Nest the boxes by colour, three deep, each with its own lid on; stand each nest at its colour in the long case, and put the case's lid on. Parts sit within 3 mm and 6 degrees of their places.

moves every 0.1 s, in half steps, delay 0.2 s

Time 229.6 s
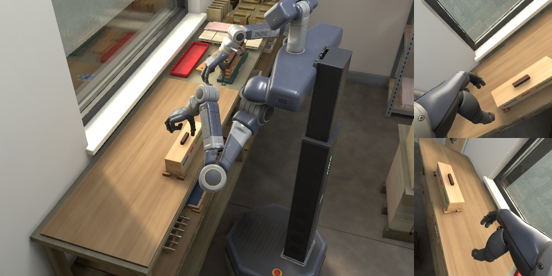C540 R505771682499600500407499464063t515508624i523586626m506586625r490541566l479539559e599725727 L472766580500600500594500467070t515496625i524411626m506411625r490460566l478461559e502760508

done
